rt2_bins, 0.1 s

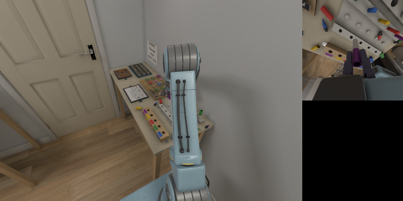R 535 -246 132, 0 -1 -100, -71 -71 1, 17. Camera 15 147 664, 67 -34 -66, -45 -89 0

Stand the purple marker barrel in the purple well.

0 134 146 124 128 128 136 212
